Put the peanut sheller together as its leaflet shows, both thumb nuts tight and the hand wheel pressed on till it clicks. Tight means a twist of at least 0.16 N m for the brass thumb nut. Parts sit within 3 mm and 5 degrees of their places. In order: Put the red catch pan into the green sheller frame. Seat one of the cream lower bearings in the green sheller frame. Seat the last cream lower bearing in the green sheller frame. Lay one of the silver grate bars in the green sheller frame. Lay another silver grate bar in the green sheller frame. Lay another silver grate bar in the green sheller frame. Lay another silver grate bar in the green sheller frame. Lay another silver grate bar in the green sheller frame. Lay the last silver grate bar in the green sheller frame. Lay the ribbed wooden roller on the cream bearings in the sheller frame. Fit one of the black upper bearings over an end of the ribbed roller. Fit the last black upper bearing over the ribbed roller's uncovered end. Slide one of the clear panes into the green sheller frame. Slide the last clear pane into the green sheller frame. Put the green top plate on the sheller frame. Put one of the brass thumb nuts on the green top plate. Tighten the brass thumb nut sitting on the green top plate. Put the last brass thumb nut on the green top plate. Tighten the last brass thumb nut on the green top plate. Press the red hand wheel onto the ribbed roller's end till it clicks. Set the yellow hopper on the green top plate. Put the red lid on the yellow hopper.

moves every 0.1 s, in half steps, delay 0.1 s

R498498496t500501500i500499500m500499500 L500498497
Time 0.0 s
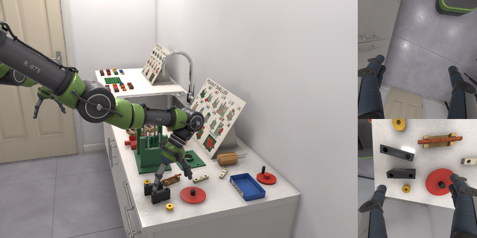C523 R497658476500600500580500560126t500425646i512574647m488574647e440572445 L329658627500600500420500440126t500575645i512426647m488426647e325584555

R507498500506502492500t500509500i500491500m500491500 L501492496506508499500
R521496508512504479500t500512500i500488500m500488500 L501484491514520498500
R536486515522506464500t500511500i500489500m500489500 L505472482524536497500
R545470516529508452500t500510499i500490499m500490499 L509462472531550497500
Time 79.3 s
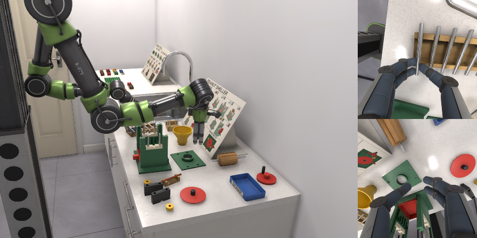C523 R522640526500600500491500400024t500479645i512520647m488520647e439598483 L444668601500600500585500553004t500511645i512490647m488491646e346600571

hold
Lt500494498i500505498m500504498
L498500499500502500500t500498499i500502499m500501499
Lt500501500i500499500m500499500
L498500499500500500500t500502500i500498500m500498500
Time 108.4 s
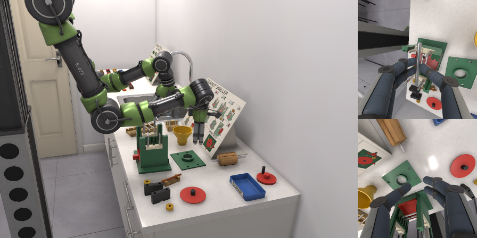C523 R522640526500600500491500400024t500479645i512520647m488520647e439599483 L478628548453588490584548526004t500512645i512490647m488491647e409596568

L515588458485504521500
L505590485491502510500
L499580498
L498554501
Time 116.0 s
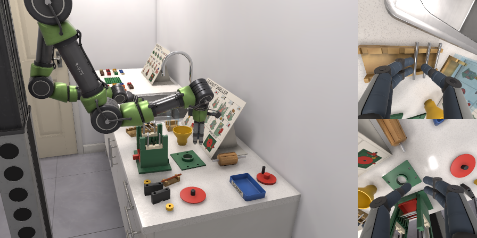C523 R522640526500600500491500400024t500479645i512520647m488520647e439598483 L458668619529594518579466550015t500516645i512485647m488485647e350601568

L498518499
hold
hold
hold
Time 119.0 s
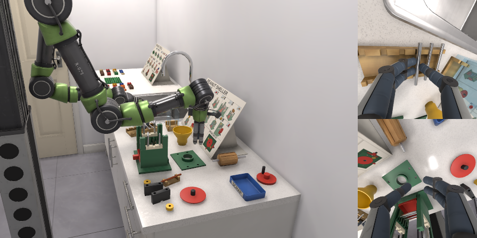C523 R522640526500600500491500400024t500479645i512520647m488520647e439598483 L458667619529594518579465550004t500511645i512490647m488490647e349601568

L503414434502510492500
L506404406503512490500
L508400385503514490500
L510402376503514490500
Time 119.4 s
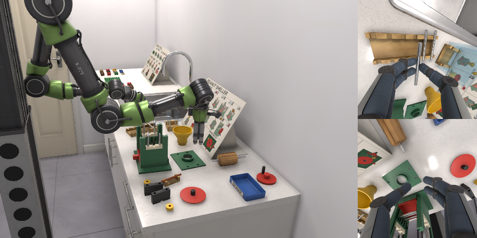C523 R522640526500600500491500400024t500479645i512520647m488520647e439598483 L459653608534592518581461545004t500511645i512490647m488490647e341598571

L510408369503514490500
L512414364503512490500
L511418361503512490500
L512424357503512489500
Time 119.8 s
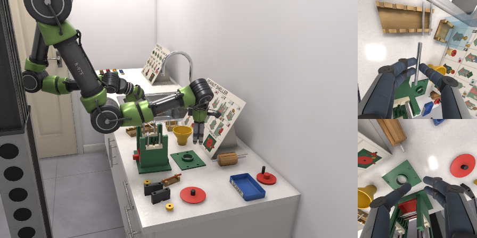C523 R522640526500600500491500400024t500479645i512520647m488520647e439598483 L461638587540590518582456537004t500511645i512490647m488490647e340598584

L511430353503514489500
L511442347503514489500
L512454345503514489500
L510484348503516489500
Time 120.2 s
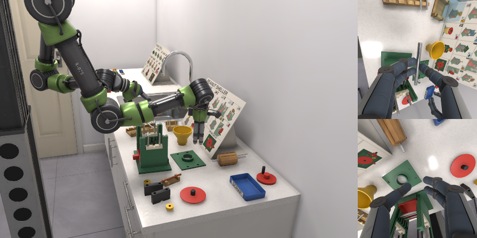C523 R522640526500600500491500400024t500479645i512520647m488520647e439598483 L464627563547586517581450530004t500511645i512490647m488490647e351601592

L509524359505516489500
L507560387505514489500
L503584428504510493500
L500592465501508496500
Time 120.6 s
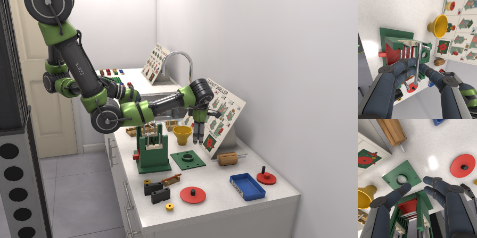C523 R522640526500600500491500400024t500479645i512520647m488520647e439598483 L466631541554583516580444522004t500511645i512490647m488490647e361603589

L497588489
L496568499
L498540501
hold
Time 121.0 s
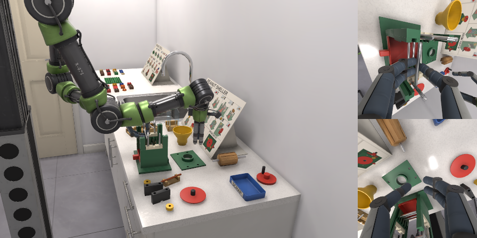C523 R522640526500600500491500400024t500479645i512520647m488520647e439598483 L466644539555582515580443520004t500511645i512490647m488490647e361603589

hold
hold
hold
L496510501506498500500
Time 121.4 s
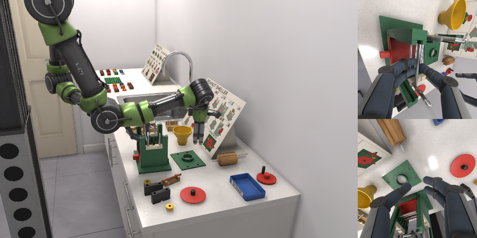C523 R522640526500600500491500400024t500479645i512520647m488520647e439598483 L466645539555582514580443520004t500511645i512490647m488490647e361603589

L495518503512496502500
L496524501514496502500
L496522499512498502500
L496520499508498502500
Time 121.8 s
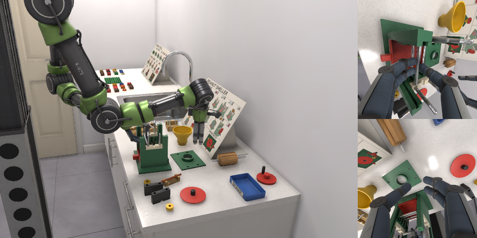C523 R522640526500600500491500400024t500479645i512520647m488520647e439598483 L466648539554582520580442518004t500511645i512490647m488490647e363603588

L496518499
L499514498502500501500
L499512496500500500500
L499514496494500498500
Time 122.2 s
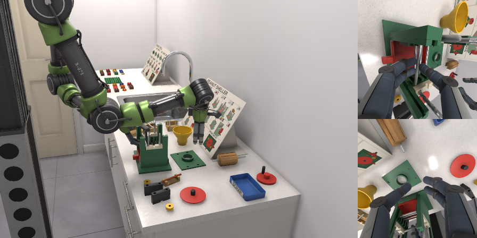C523 R522640526500600500491500400024t500479645i512520647m488520647e439598483 L466652539554581522580443517004t500511646i512491647m488490647e364603587

L499516498489500497500
L498520501485500495500
L497522503485500495500
L497524503489500497500
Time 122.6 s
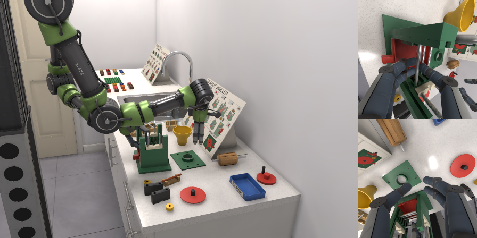C523 R522640526500600500491500400024t500479645i512520647m488520647e439598483 L466655539555582517579442521004t500511646i512490647m488490647e363603588

L496526501
L498520501
hold
hold
